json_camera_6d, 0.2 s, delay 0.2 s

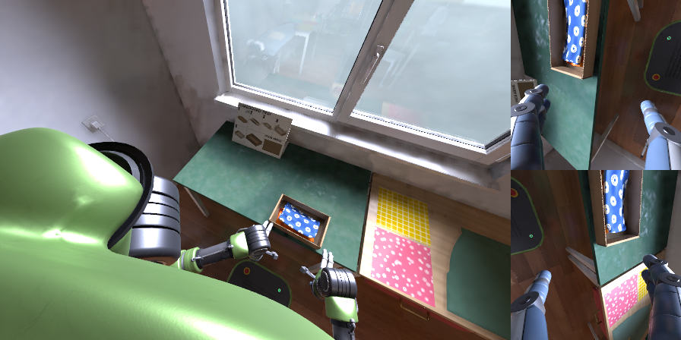R 264 408 701, 27 10 96, 43 -90 -3, 126, tips 0 -75 146, 12 74 146, -12 74 146. L 31 311 766, 24 9 97, -38 92 1, 126, tips 0 75 145, 12 -74 147, -12 -74 147. Base. Camera 1010, 0 -56 -83
{"right": {"position": [0.264, 0.408, 0.701], "rotation": [-0.859, -0.423, 0.288, 0.434, -0.901, -0.027], "gripper": 0.126, "thumb": [0.000, -0.075, 0.146], "index": [0.012, 0.074, 0.146], "middle": [-0.012, 0.074, 0.146]}, "left": {"position": [0.031, 0.311, 0.766], "rotation": [0.892, 0.373, -0.255, -0.384, 0.923, 0.009], "gripper": 0.126, "thumb": [0.000, 0.075, 0.145], "index": [0.012, -0.074, 0.147], "middle": [-0.012, -0.074, 0.147]}, "base": [0.000, 0.000, 0.000]}

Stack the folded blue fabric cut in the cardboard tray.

{"done": true}
